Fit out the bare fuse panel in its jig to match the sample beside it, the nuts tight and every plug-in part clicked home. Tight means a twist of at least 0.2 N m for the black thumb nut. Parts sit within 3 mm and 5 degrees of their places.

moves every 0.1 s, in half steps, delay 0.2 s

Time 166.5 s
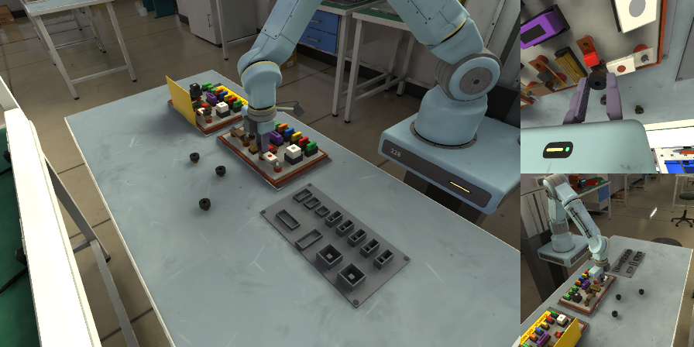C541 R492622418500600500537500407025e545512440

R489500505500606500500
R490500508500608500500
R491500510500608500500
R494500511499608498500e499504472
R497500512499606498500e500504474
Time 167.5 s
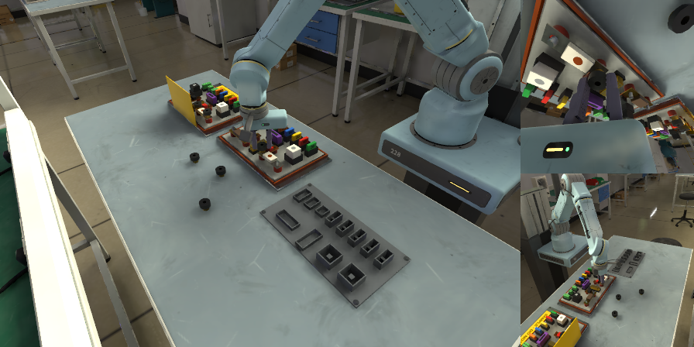C541 R488622422501600499400501509025e546513421

R508500510500584500515
R503500507500554500500
R499500507
R493500503500474500500
R488500498499438498500
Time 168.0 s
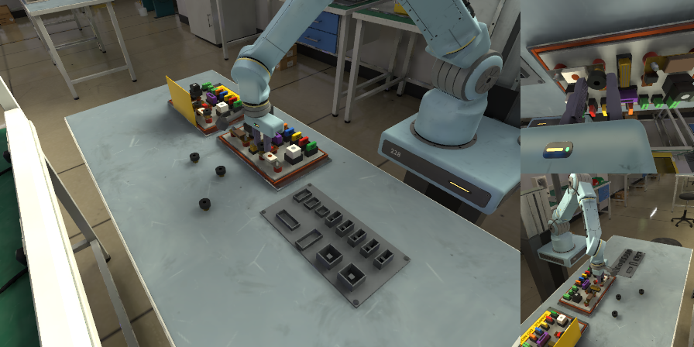C541 R489622424500600499438501578034e547514413

R488500492500410500500
R492500486500394500500
R495500483500386500500
R499500481500386500500e494496537
R503500481500386500500e495496539
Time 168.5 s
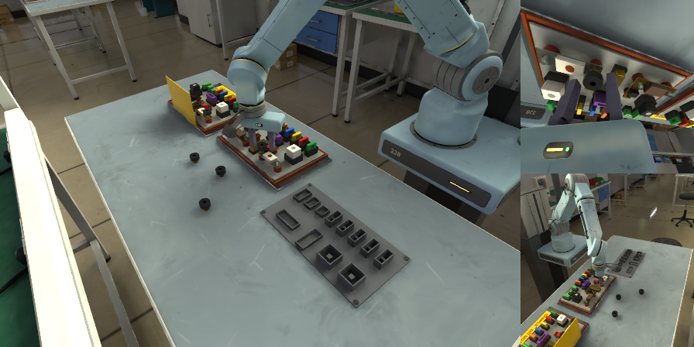C541 R486622423501600499404501528040e545514419

R506500482500386500500e497496534
R510502483500386500500e498498531
R513500486500386500500e501496532
R518500490500386500500e502496536
R519500494500386500500
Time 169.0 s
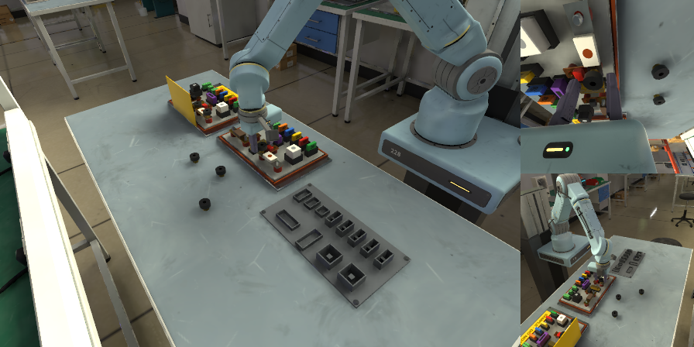C541 R487622418501600500431501427040e544513429

R519500499500386500500
R519500503500386500500
R518500507500386500500
R515500511500388500500
R514500513500386500500
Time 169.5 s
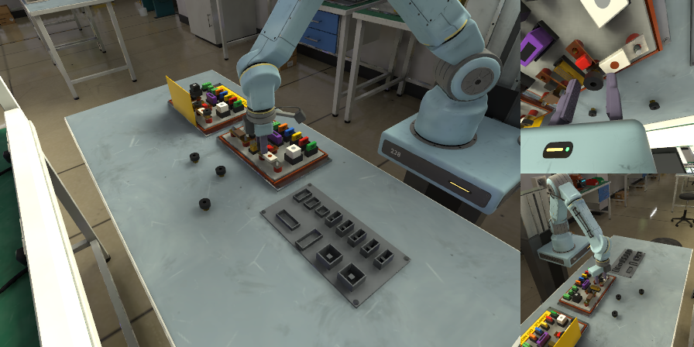C541 R493622417501600500534500406040e545512439

R511500515500386500500
R505500517499386498500e496510554
R501500519499390498500e495514554
R497502519500394500500e497516549
R496500517498394501500
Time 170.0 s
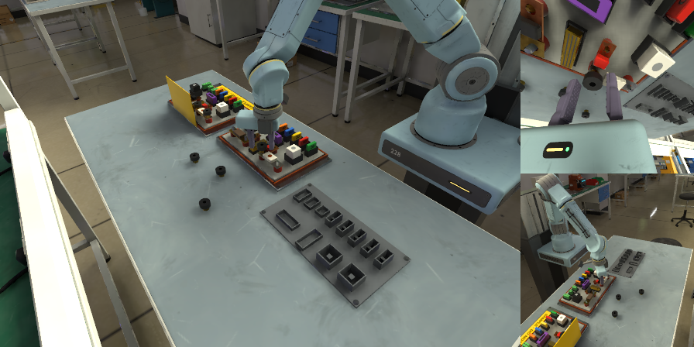C541 R496622421501600500599500487040e545513451

R493500514500400500500
R489500511500408500500
R488500503500432500460
R490500498500468500500
R494500492
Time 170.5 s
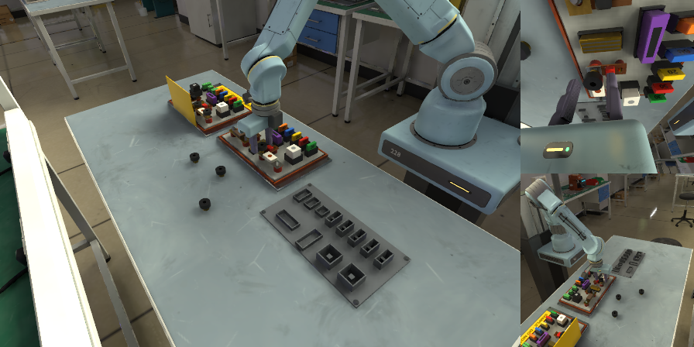C541 R494622425500600500567500574040e543518462

hold
hold
hold
hold
R503502497500536500500
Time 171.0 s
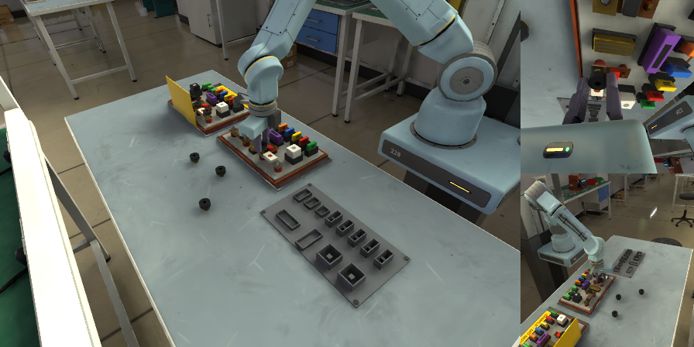C541 R493622424500600500556500583026e542519463

R506502493500570500500
R505502491500590500500
R504502490500602500500e503486471
R501502487500606500500
R499502487500610500500
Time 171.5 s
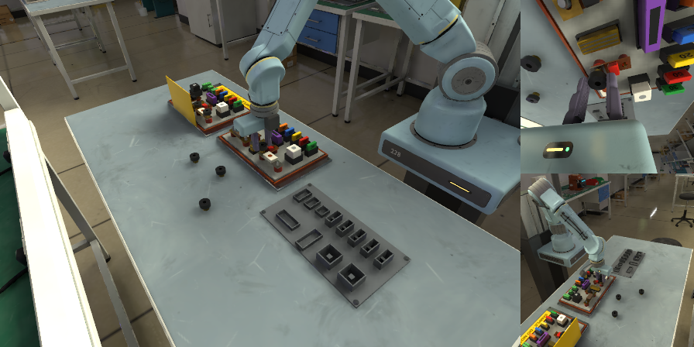C541 R494622423500600500591500542026e543517458

R496502486500612500500
R495502487500612500500
R491502489500616500500
R490502491500616500500
R487502495500616500500
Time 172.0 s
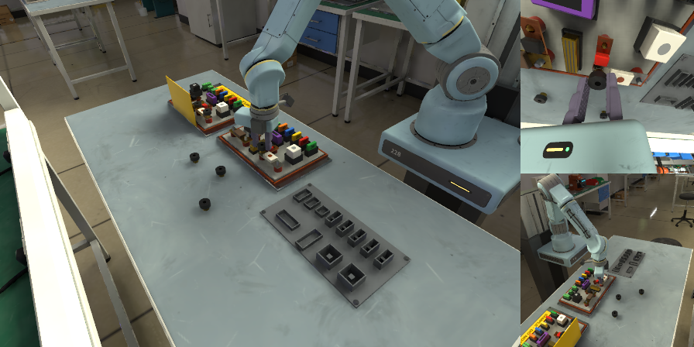C541 R494622420501600500582500443026e544513448

R486502497500616500500
R485502500500618500500e500502463
R486502502500618500500e499502466
R487502505500616500500e500502463
R489502509502616499500e500502463
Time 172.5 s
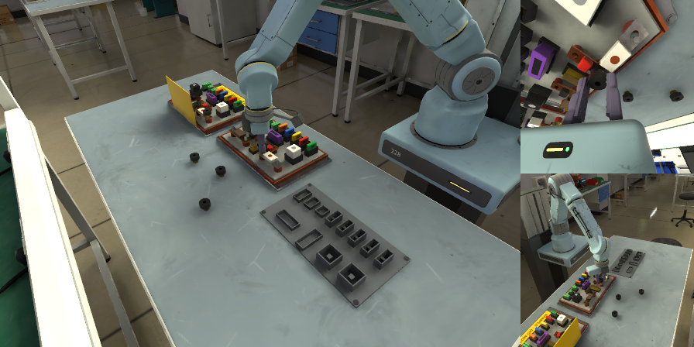C541 R491622418501600500486500401026e545512436

R489502511502616499500
R493502514500614500500
R495502515502614499500
R498502516502616499500
R502502514502616499500
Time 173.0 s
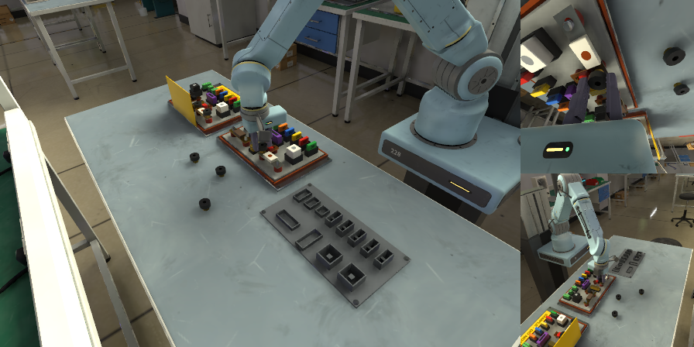C541 R488622420501600499405501467026e545513426

R504502516502614499500
R507502512500606500500e505504470
R508502510500592500515
R506502508502560499500
R500500506502524499500
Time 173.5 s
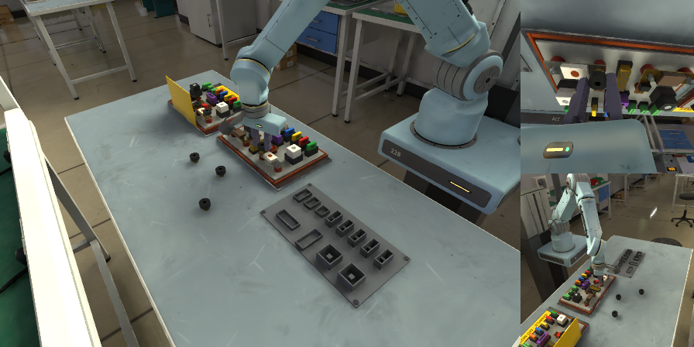C541 R488622423500600499425501566026e546514416

R493500503500480500500
R487500501499442498500
R489500494499414498500
R490500487500396500500
R492500482498388501500
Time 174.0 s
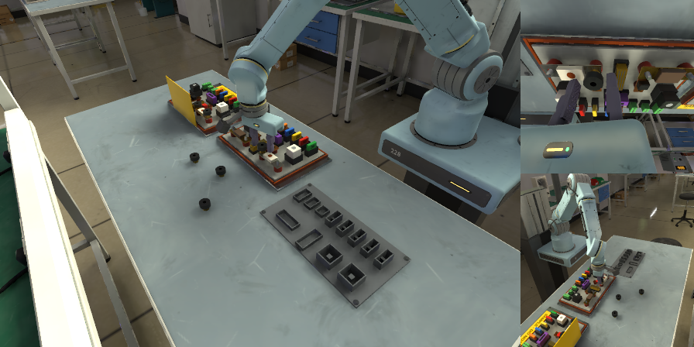C541 R487622424501600500418501558041e546515415

R499500481500386500500
R503500481500386500500e497496538
R507500482500386500500
R511500485500386500500
R513500486500386500500
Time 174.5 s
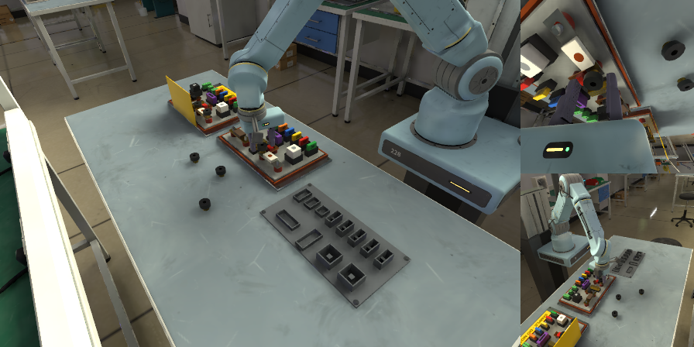C541 R487622419501600500411501455041e544514425

R515500489500386500500
R517500495500386500500
R521500498499386498500
R520500500500386500500
R518500506500388500500e500500548
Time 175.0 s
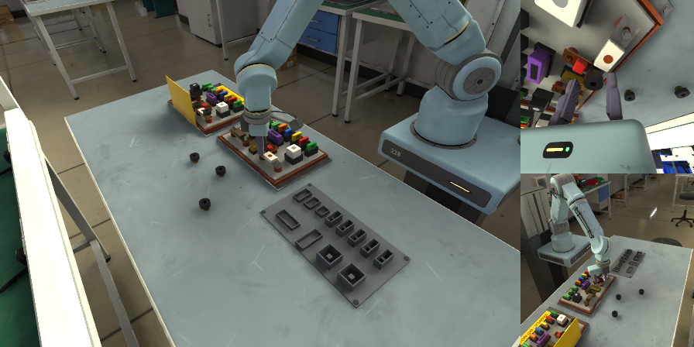C541 R491622417501600500500500400041e544513434

R515500511500386500500
R513502516500386500500
R511500515500388500500
R507500517499386498500
R503500518499390498500
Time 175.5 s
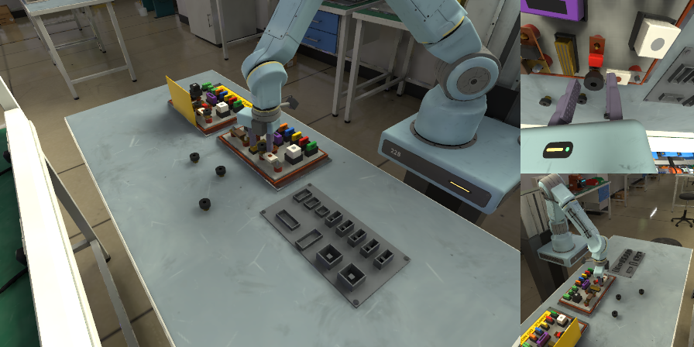C541 R495622419500600501589500454041e544513446

R499500518500392500500
R494500518498394501500e495518550
R493502514498400501500e493526555
R489500511500408500500e491526545
R489500505500428500460
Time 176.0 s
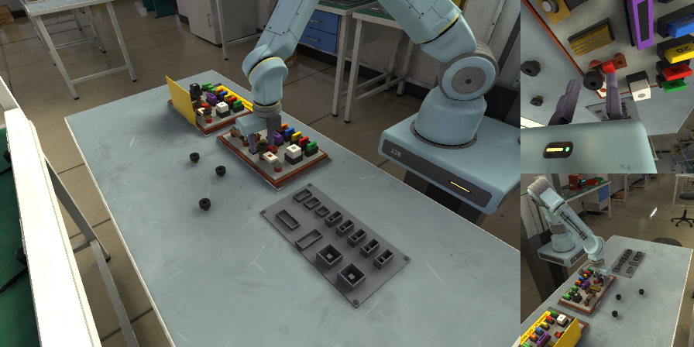C541 R495622424500600500585500553041e544516459

R490500498500466500500
R495500493500492500500
R498500494
hold
hold
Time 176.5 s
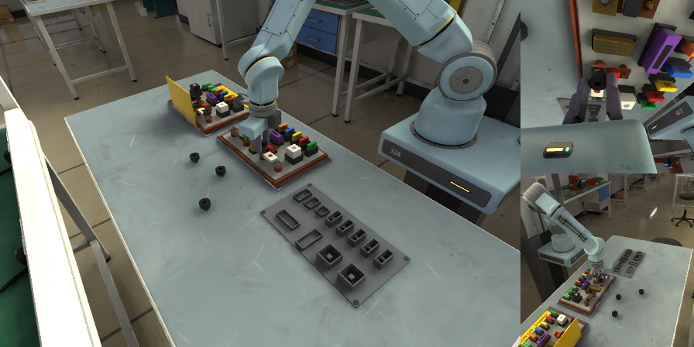C541 R493622424500600500556500583025e542520465

hold
hold
R503500497500534500500
R504500494500568500500
R505500491500588500500
R504500490500596500500
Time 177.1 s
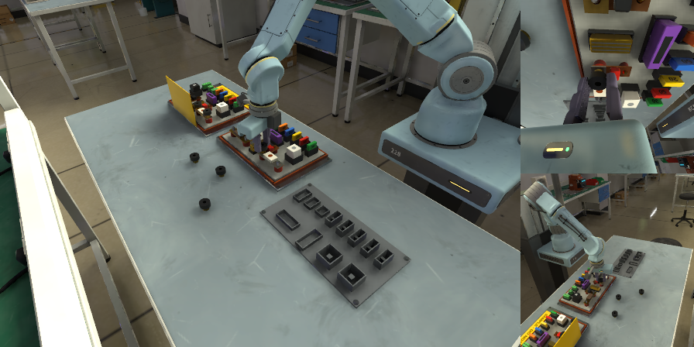C541 R493622424500600500570500571025e542520464

R502500488500602500500
R499500487500606500500
R497500488500608500500e502490464
R495500487500610500500e501492465
R491500489500610500500
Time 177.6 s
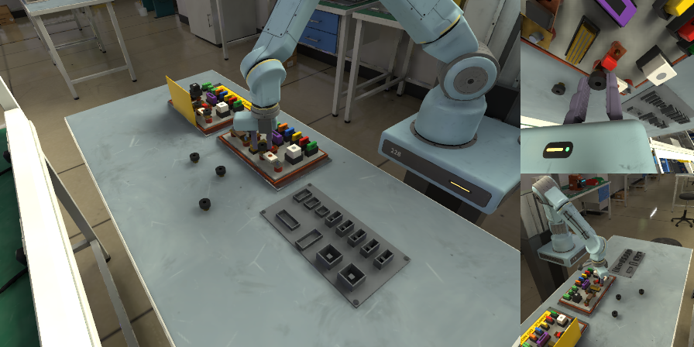C541 R494622421500600500599500484025e543515454

R490500491500610500500
R489500494500612500500
R487500495500612500500
R487500499500612500500
R486500502500612500500
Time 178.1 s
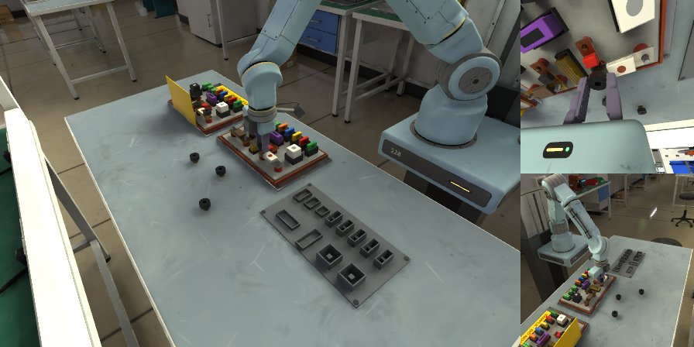C541 R492622419501600500534500406025e544513443

R486500504500612500500e499502468
R488500507500614500500e500502470
R489500509500612500500e501502467
R491500510502610499500e502502464
R495500513502612499500
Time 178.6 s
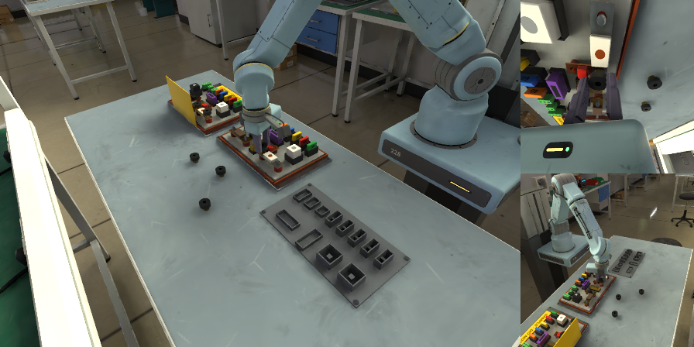C541 R489623419501600500433500425025e544513433

R497500514500612500500
R499500513500614500500
R502500514502612499500
R505500513502610499500
R507500512502610499500e506502467
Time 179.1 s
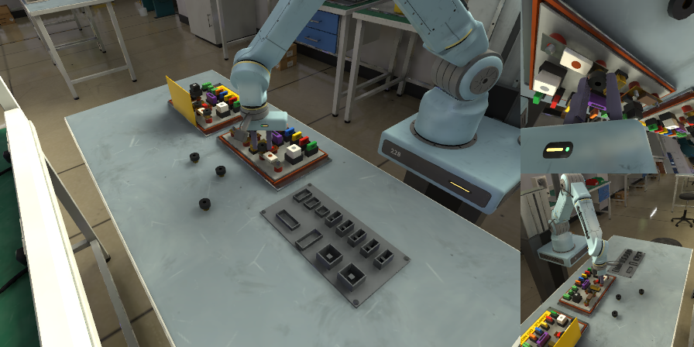C541 R488623422501600499403501523025e545513423

R508500510500602500500e507504469
R509500507500590500516e508504466
R505500507502560499500e503504477
R501500508e500502494
R496500506500480500500
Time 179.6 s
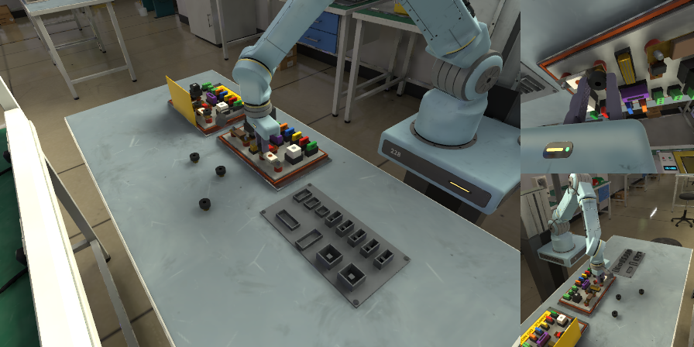C541 R490623424500600499462501592027e547514413

R491500504500444500500
R486500497500418500500
R485500489500400500500
R489500485500392500500
R493500483499390498500
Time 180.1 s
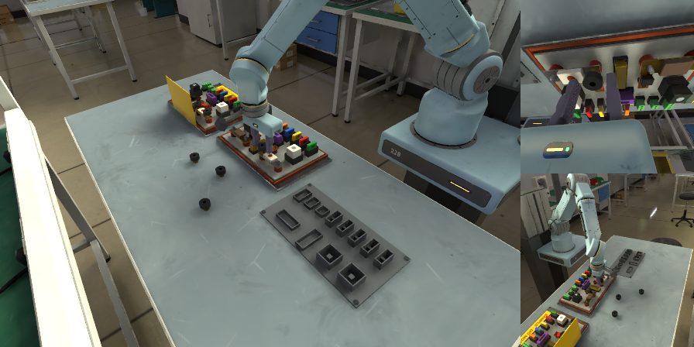C541 R488623425501600500427501568041e546514416

R495500483499390498500
R499500483498392501500e495498539
R506500482498392501500e497496538
R508500484500390500500e497498534
R510502483500392500500
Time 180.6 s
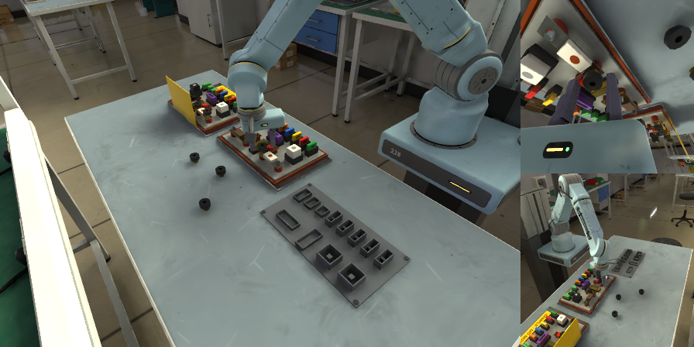C541 R486623420501600500405501470041e544514426

R512500488500390500500
R514500492500392500500
R517500495500390500500
R519500499500392500500
R518500501500392500500
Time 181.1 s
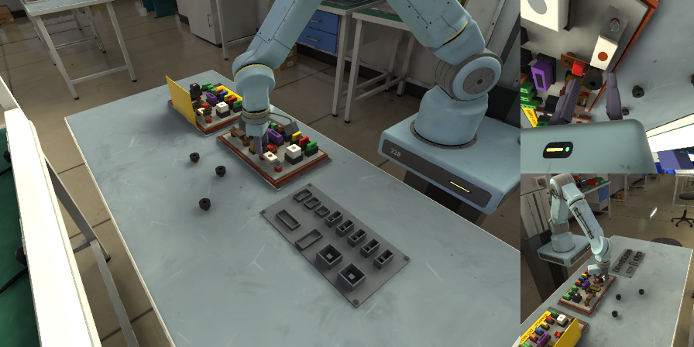C541 R490623417501600500479500402041e544513434

R518500506500390500500
R515500509500392500500e500504548
R514500513500392500500
R511500515500392500500
R507500517500392500500
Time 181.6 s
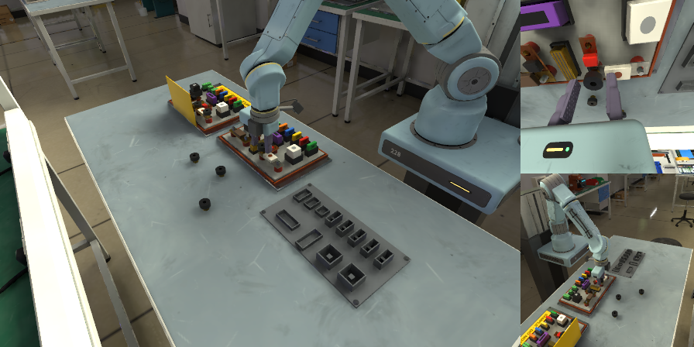C541 R494623418500600500574500433041e544513445

R503500518500392500500
R501500517499396498500
R497500514499400498500
R494502516500402500500e493524551
R491500515498402501500e492528553
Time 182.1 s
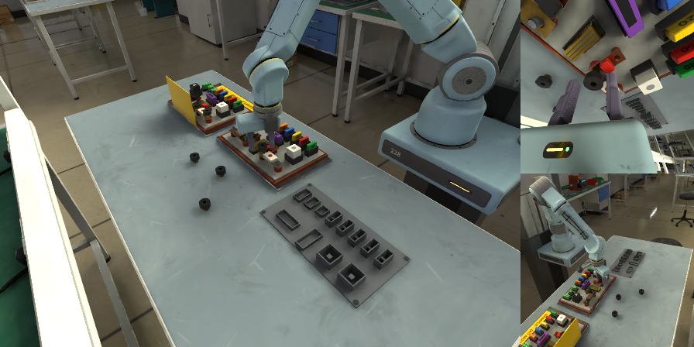C541 R496623423501600500596499528041e544516457

R488500512498402501500e491526541
R485500506500408500500e492522527
R487500501500426500460
R492502497500460500500
R497500493
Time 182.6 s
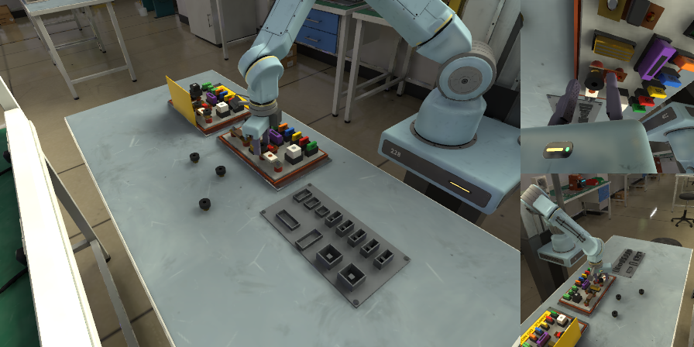C541 R493623426500600500538500592041e542522468

R500500494
hold
hold
hold
hold
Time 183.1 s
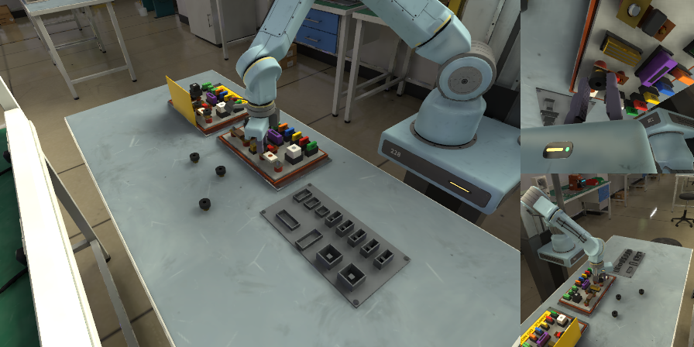C541 R492623425500600500528500596024e541523468

R504500498500532500500
R507500497500568500500
R508502494500590500500e510466446
R508500492500602500500e512460430
R506500489500604500500
R503500488500606500500
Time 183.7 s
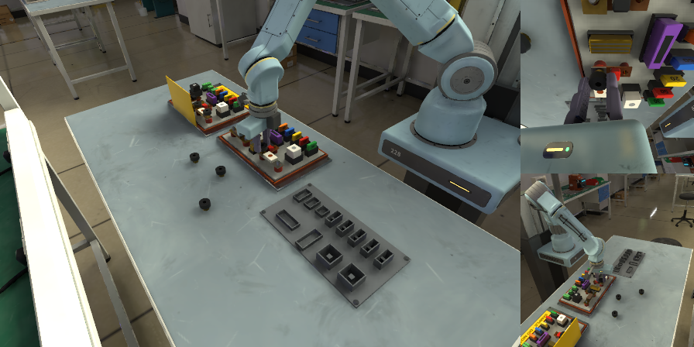C541 R493623424500600500573500568024e542519462

R501500487502608499500
R498500486502610499500
R496500486500612500500
R493500488500612500500
R491500489500612500500
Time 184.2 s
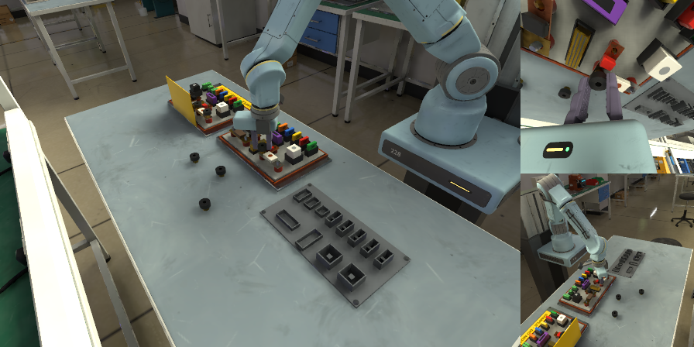C541 R494623421500600500596500471024e544513449

R487500490500612500500
R486500493500610500500
R485500495500610500500
R485500500500612500500e499502466
R486500502501612502500e499504468
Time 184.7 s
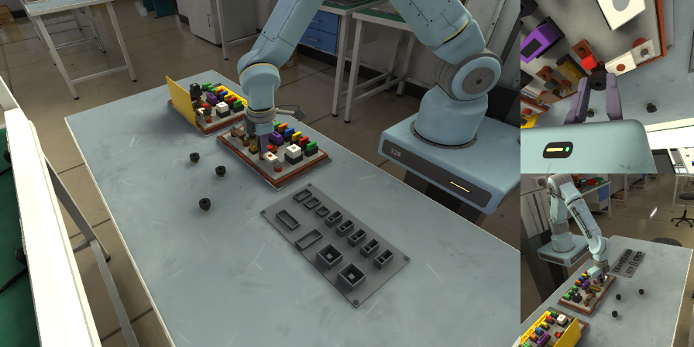C541 R492623419501600500520500402024e545512436

R487500505501612502500
R488500507500612500500
R489500511500610500500
R492500512502612499500
R495500515502612499500
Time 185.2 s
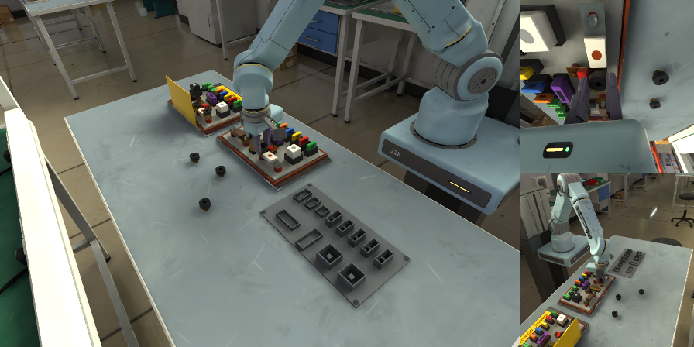C541 R489623419501600499424500435024e545513426

R498500516502610499500
R500500515502612499500
R504500516502612499500
R505500513500602500500e504506468
R507500512500588500516e504506474
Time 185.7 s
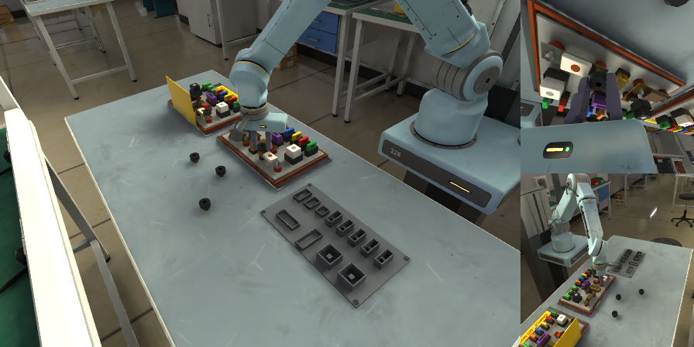C541 R488623422501600499407501536024e546514416

R504500509502556499500e502504484
R500500506e498504496
R493500503500476500500e494502511
R489502500500438500500
R489500494500410500500
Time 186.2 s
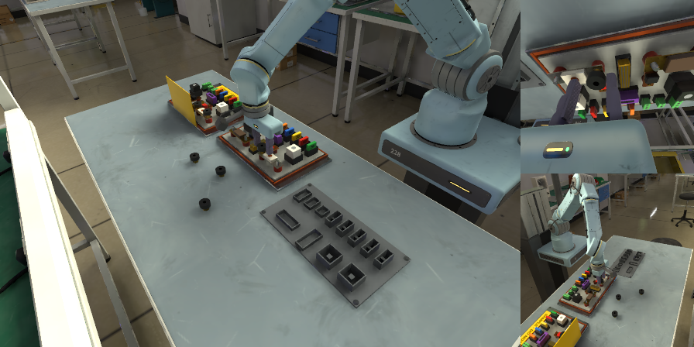C541 R488623425501600500437500577040e547516410

R489500485499394498500
R494500481499386498500
R499500481500386500500
R503500481498384501500
R507500482500386500500
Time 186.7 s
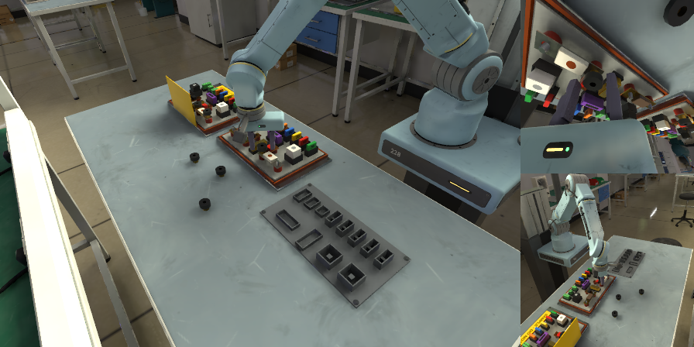C541 R486623421501600500400501495040e545515418

R511500485500388500500
R513500486500388500500e500494541
R516500491500386500500
R517500495500386500500
R519500499500386500500
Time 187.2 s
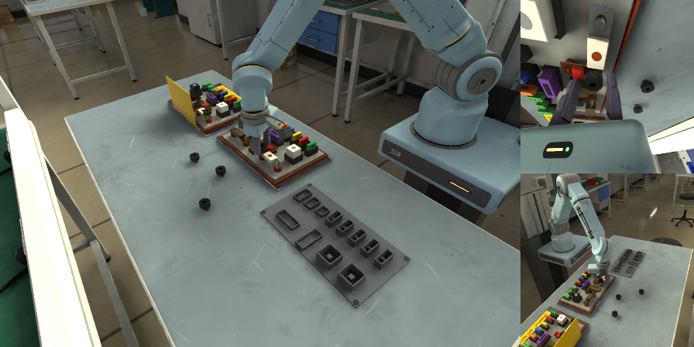C541 R489623417501600500459500409040e544513427

R519500503499386498500
R518500507499386498500
R517500510500386500500
R514500513500386500500
R511500515500386500500
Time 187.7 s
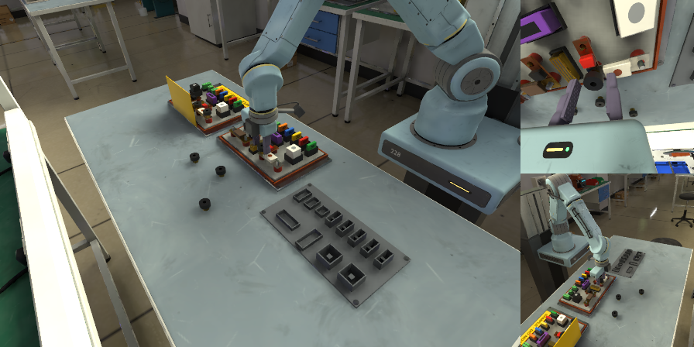C541 R494623418501600500562500422040e545512439

R505500517498388501500
R501500519498390501500
R499500518500392500500e494514552
R496502517500396500500
R491500515500400500500
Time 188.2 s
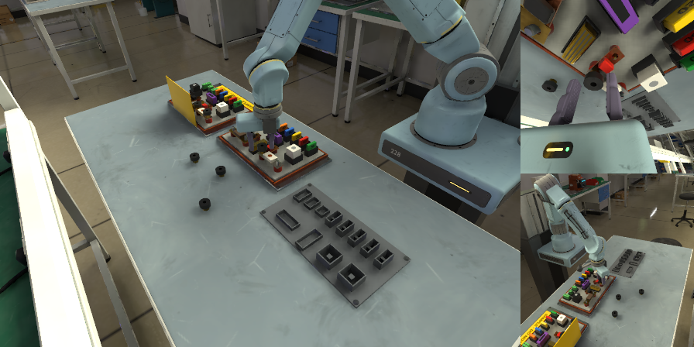C541 R496623422500600500599500517040e545513451

R489500509500408500500
R488500503500432500460
R492500497500468500500
R495500493
hold
